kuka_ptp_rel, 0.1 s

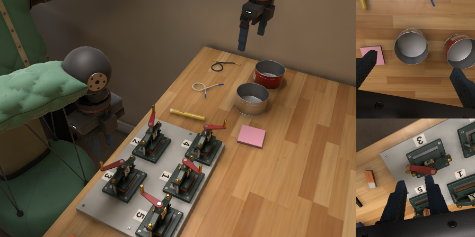R joints 96 37 -89 111 -84 93 -106, 706 -75 187, 0 0 -100, 0 100 0, 28. L joints 132 -16 132 98 49 63 124, 772 478 247, 0 0 -100, 0 100 0, 110. Torso joints 575. Camera 1136 -362 744, -44 58 -69, 79 62 2

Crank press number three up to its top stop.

R: PTP_REL {A1 -0.20, A2 0.49, A3 -1.27, A4 0.45, A5 -0.67, A6 -1.22, A7 -0.12}
L: PTP_REL {A1 -0.06, A2 0.02, A3 0.04, A4 0.01, A5 0.04, A6 -0.08, A7 -0.03}
SET_torso({t1 1.0})
